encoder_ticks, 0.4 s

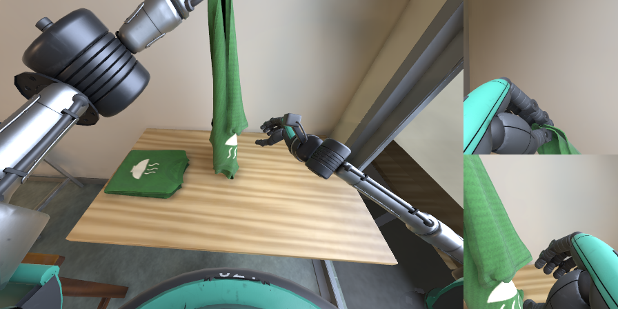R joints 24 50 -39 133 10 -56 101, 475 -73 1152, 42 65 -63, 90 -36 23, 44, tips 15 18 124, 21 76 125, 4 77 125, -12 77 122, -27 79 109. L joints 101 -1 -63 67 -15 -102 59, 608 54 1542, 68 53 -51, -40 -31 -86, 0, tips 14 -40 125, 22 -50 126, 5 -50 126, -12 -47 121, -28 -49 109. Torso joints 405. Base. Head 3 46. Camera 85 4 1465, 69 4 -72, 5 -100 0
2323,2612,1605,3563,2160,1406,3194,44,15,18,124,21,76,125,4,77,125,-12,77,122,-27,79,109,3196,2041,1326,2810,1879,883,2723,0,14,-40,125,22,-50,126,5,-50,126,-12,-47,121,-28,-49,109,405,0,0,2048,2081,2568

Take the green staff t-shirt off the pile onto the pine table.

2260,2507,1617,3535,2028,1399,3310,43,15,18,124,21,76,125,4,77,125,-12,76,122,-27,79,109,3196,2042,1326,2811,1879,882,2722,0,22,-82,99,17,-25,112,5,-36,118,-12,-47,121,-28,-49,109,405,0,0,2048,2081,2568
